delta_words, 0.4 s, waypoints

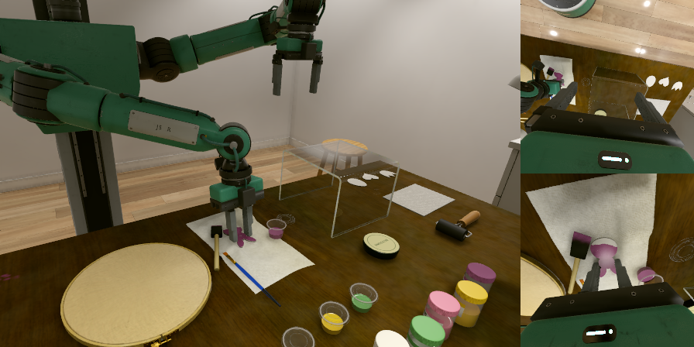R -24 408 600, 10 99 -13, 78 0 62, 29. L 98 125 840, 0 100 0, 84 0 55, 110. Camera 422, 2 40 92, 100 -5 0

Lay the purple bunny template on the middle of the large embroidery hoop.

R left 1 up 29 near 1 close 2 L right 0 tipaway 0
